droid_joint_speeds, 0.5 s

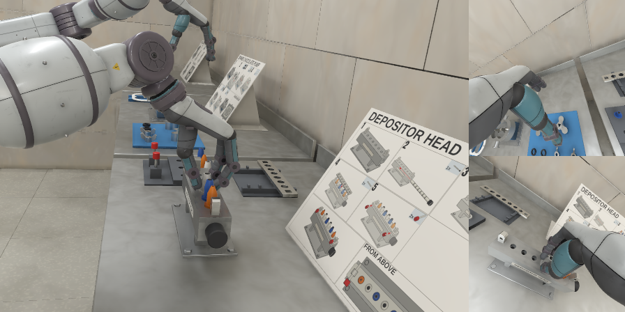R joints -36 78 88 111 74 -71 30, 592 -669 111, 4 0 -100, 94 -33 4, 7, tips 22 43 153, 34 69 154, 8 73 154. L joints 140 12 -73 82 -114 98 -115, 820 -127 298, 0 0 -100, -100 0 0, 119, tips 21 13 152, 30 -130 154, 6 -130 154. Torso joints 280. Camera 206 -1337 399, 53 79 -29, 84 -53 9

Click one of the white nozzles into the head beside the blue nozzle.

[0.11, 0.10, 0.09, -0.03, 0.04, -0.20, 0.02, 0.84, 0.000, -0.016, 0.000, 0.000, 0.018, 0.001, 0.000, 0.015, 0.000, 0.00, 0.00, 0.00, 0.00, 0.00, 0.00, 0.00, 0.00, 0.000, 0.000, 0.000, 0.000, 0.000, 0.000, 0.000, 0.000, 0.000, 0.000]
